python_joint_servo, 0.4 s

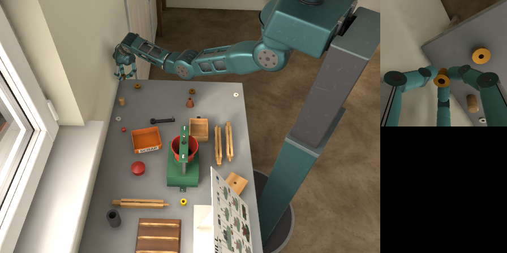R joints -6 51 44 -19 -55 -142, 721 49 64, 12 8 -99, -91 40 -7, 19, tips 0 -18 153, 13 8 152, -17 10 153. Torso joints 609. Base. Camera -158 759 1042, 36 -52 -78, -80 -60 3
arm.servo_j([-0.105, 0.897, 0.771, -0.330, -0.953, -2.486])
arm.gripper.move(0.019)
arm.move_thumb(0.000, -0.018, 0.153)
arm.move_index(0.013, 0.008, 0.152)
arm.move_middle(-0.017, 0.010, 0.153)
torso.move(0.609)
base.move(0.000, 0.000, 0.000)

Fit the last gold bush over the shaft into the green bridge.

arm.servo_j([-0.104, 0.895, 0.765, -0.332, -0.946, -2.483])
arm.gripper.move(0.004)
arm.move_thumb(0.000, -0.012, 0.150)
arm.move_index(0.007, 0.004, 0.149)
arm.move_middle(-0.009, 0.004, 0.148)
torso.move(0.618)
